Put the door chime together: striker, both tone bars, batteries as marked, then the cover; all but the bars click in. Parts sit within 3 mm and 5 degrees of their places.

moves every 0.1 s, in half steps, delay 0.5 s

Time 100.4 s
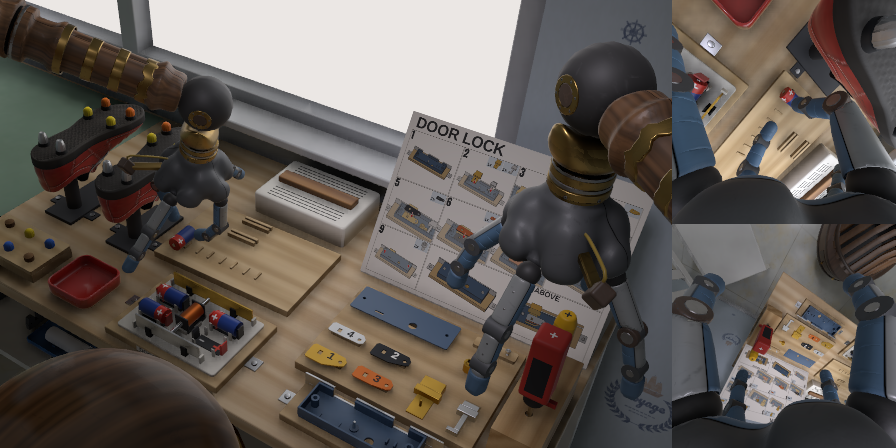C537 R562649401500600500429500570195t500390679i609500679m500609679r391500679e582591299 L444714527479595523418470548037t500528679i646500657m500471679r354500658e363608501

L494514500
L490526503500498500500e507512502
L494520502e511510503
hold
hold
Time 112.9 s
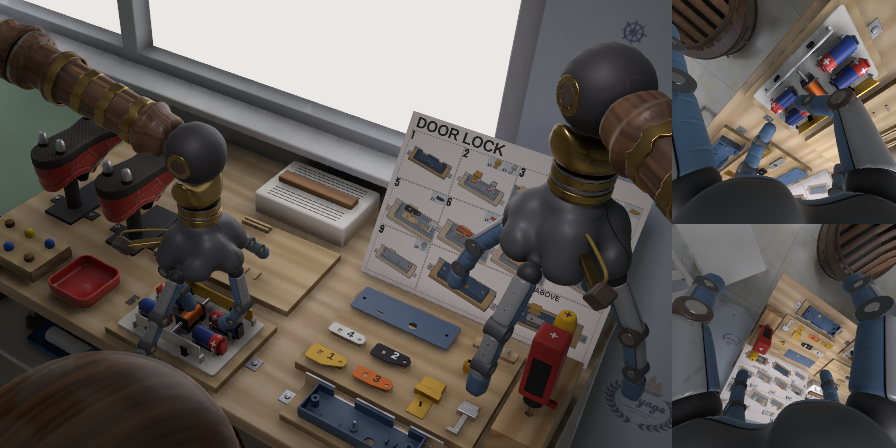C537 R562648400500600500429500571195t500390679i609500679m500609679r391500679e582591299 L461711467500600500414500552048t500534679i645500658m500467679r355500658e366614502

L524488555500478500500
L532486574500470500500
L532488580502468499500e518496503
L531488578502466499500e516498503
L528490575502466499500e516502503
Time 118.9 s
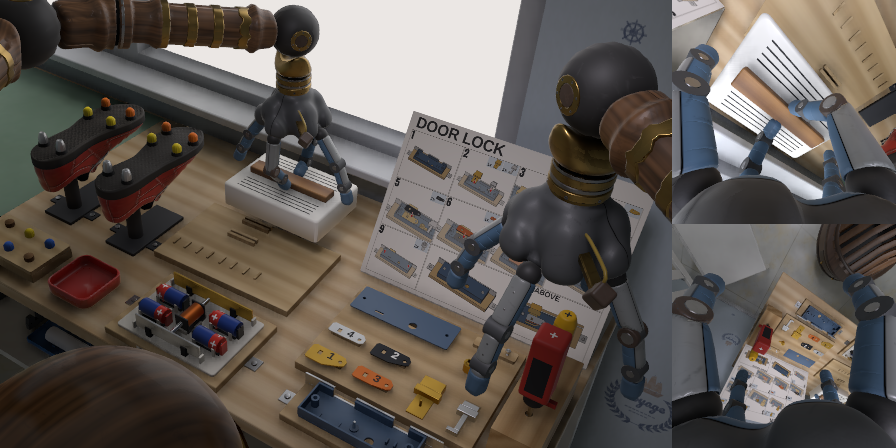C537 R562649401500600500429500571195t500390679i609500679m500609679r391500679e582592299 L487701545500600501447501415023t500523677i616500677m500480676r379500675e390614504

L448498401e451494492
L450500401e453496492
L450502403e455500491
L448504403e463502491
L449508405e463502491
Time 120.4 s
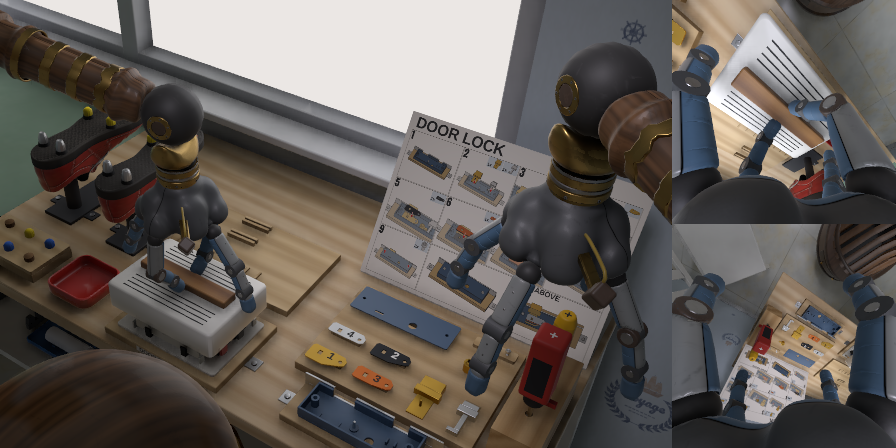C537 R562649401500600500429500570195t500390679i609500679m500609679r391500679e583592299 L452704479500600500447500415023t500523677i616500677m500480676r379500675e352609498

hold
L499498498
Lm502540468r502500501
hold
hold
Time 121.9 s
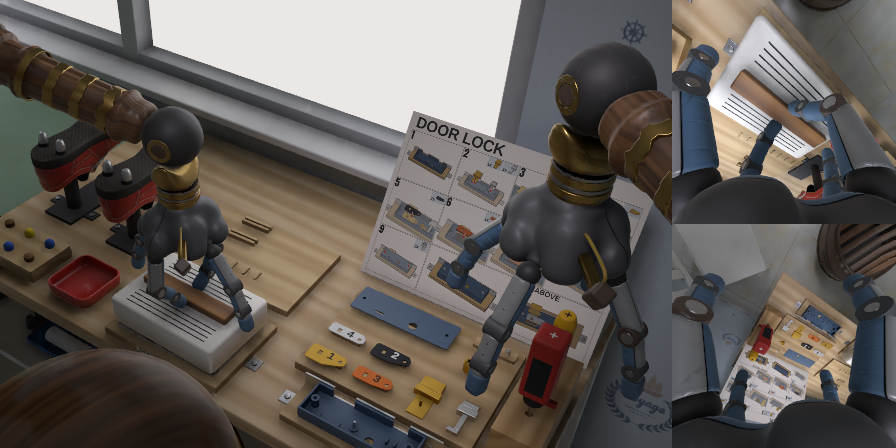C537 R562649401500600500429500570195t500390679i609500679m500609679r391500679e582592299 L453714479502600502442502419022t500522677i616500677m499481676r385500677e353615499

L500530500e505520503
L498534501e509524501
L501534502e509526501
hold
hold
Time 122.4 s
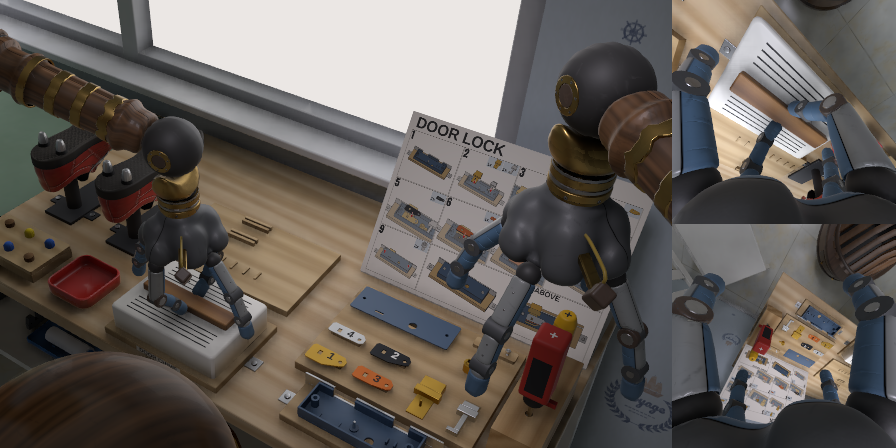C537 R562649400500600500429500570195t500390679i609500679m500609679r391500679e583592300 L453716479501600502442502419022t500522676i616500677m498480676r385500677e354616499

hold
L499518503
L498506501
L500498500
L500492500
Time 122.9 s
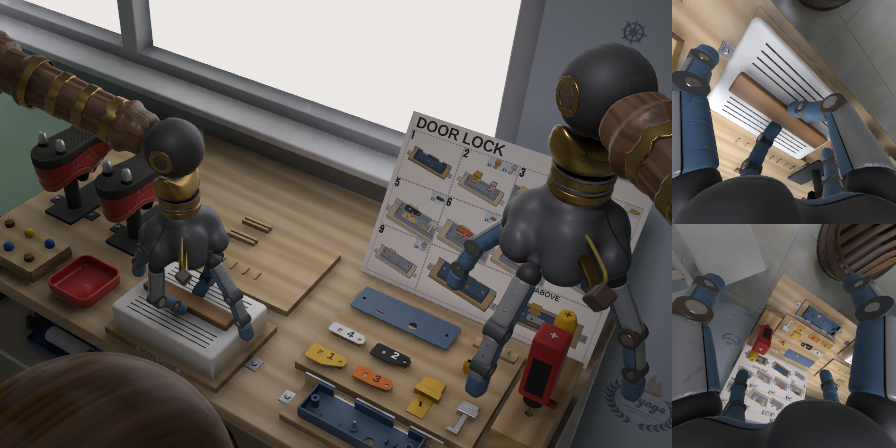C537 R562649400500600500429500570195t500390679i609500679m500609679r391500679e583592300 L452716479501600501442501419022t500521676i616500677m498480675r385500677e354617499

hold
hold
hold
hold
L500496500t500470479m501542468
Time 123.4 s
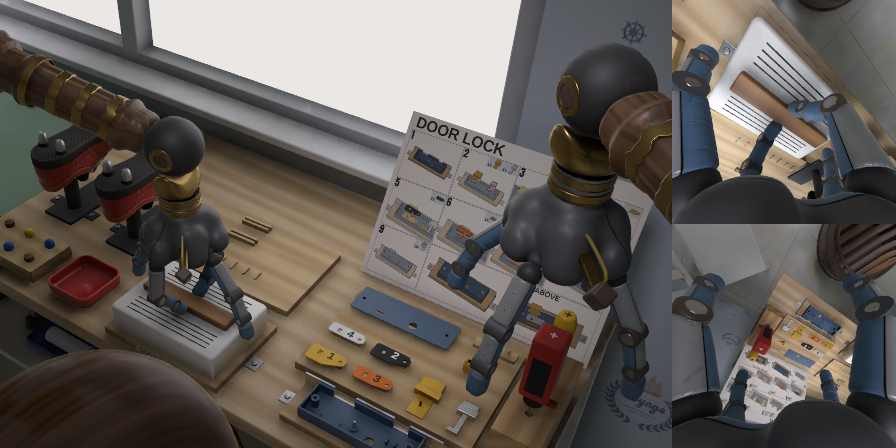C537 R562649401500600500429500571195t500390679i609500679m500609679r391500679e583592300 L453716479501600501442501419022t500522677i616500677m498480676r385500677e354616499

L500500500t500489494m501516491
Lt500501500m500500501
Lt500501500m500499500
L499498498t500501500m500498500
L499494498t500501499m500498499
L499474498t500505500i506500497m500493500r494500497
L497452499t500513500i517500491m501486501r483500491e497466499
L496432495t500513501i520500488m501485502r480500489e497454497
L494420489t500508501i519500487m501489502r482500488e492452494
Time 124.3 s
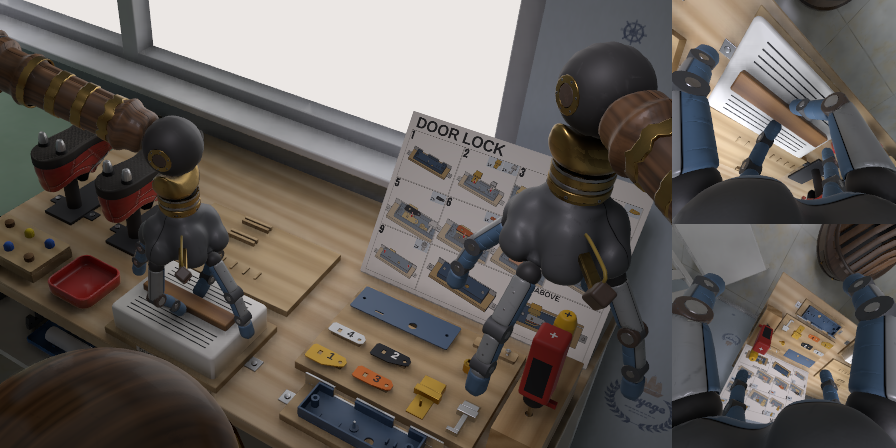C537 R562649401500600500429500571195t500390679i609500679m500609679r391500679e583591299 L453716479501600502442502419027t500525678i616500677m498478677r385500677e353616499

L490414482i513500491m501495501r488500491e493452492
L484416476i509500493m501498501r491500493e490450488
L479422467i505500496r490500492e483450486
L475428460r495500495
L474440458r498500498
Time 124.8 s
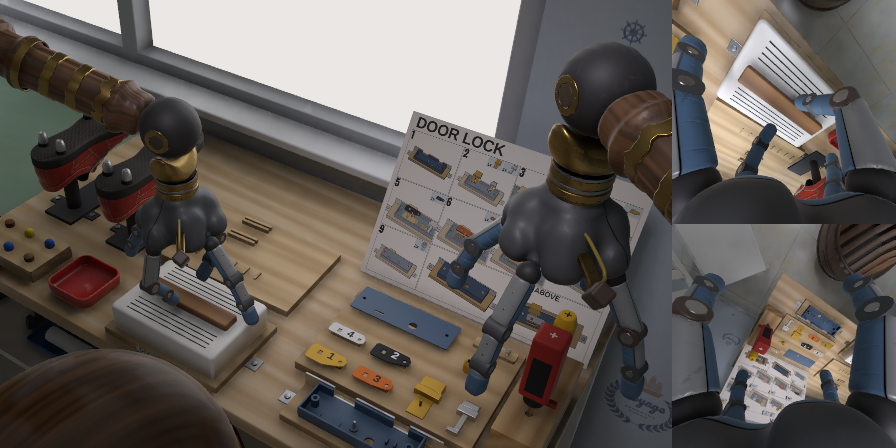C537 R562649401500600500429500570195t500390679i609500679m500609679r391500679e582592299 L452704479502600502442503419055t500539678i633500667m499464678r366500668e351607498

L475456462r498500498
L486476475
hold
L499500498
hold
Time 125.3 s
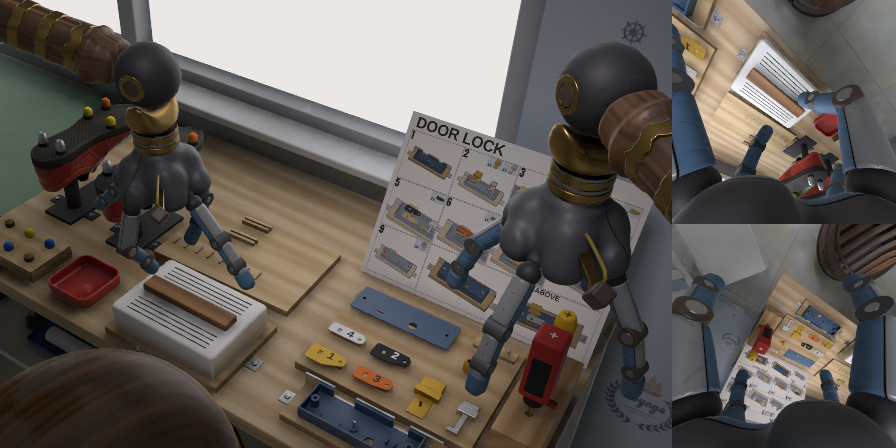C537 R562649401500600500429500570195t500390679i609500679m500609679r391500679e583592299 L448684472502600502442503419059t500540679i645500658m500461679r355500658e347595494

hold
hold
hold
hold
hold
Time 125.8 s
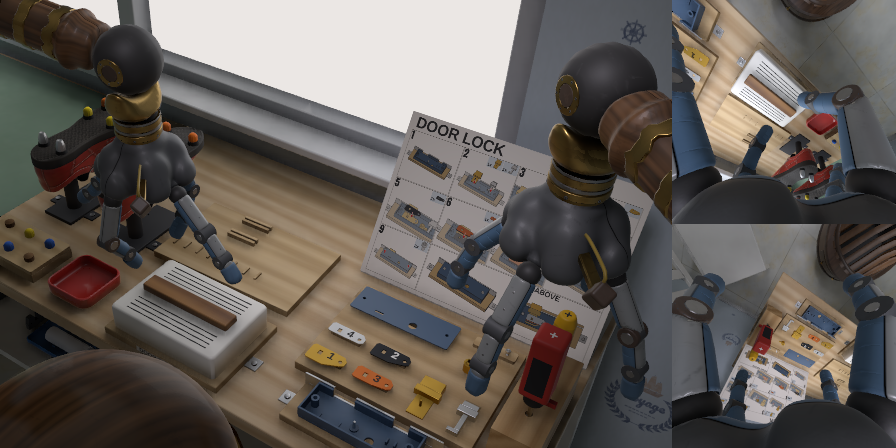C537 R562649401500600500429500570195t500390679i609500679m500609679r391500679e583592300 L445678467502600502442502419059t500540679i646500658m500461679r356500659e344592492

hold
hold
hold
hold
hold
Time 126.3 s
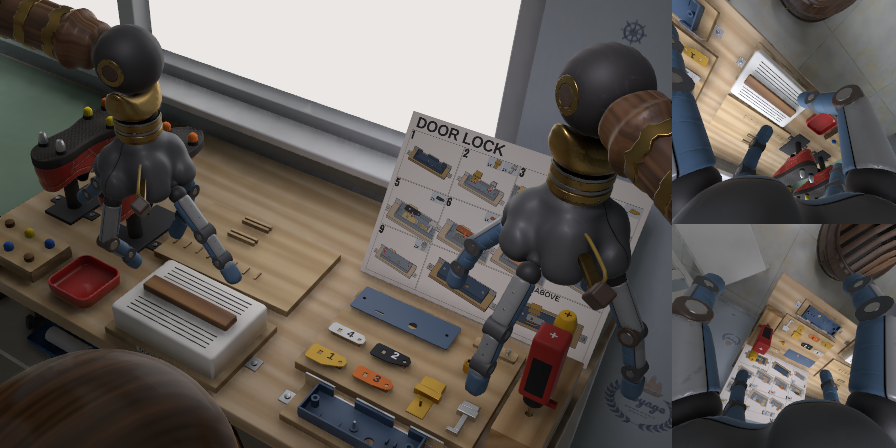C537 R562649401500600500429500570195t500390679i609500679m500609679r391500679e583592299 L445678467502600502442502419059t500540679i646500658m500461679r356500659e344592492

hold
hold
hold
hold
hold
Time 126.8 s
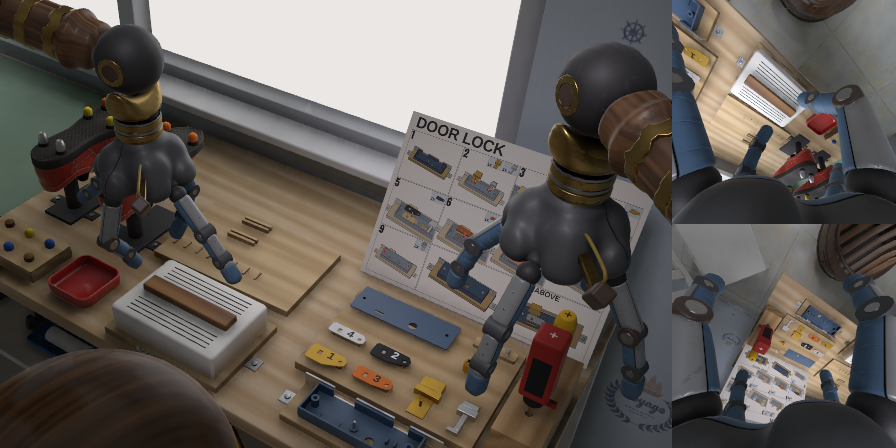C537 R562649401500600500429500571195t500390679i609500679m500609679r391500679e583592299 L445678467502600502442502419059t500540679i646500658m500461679r356500659e344592492

done
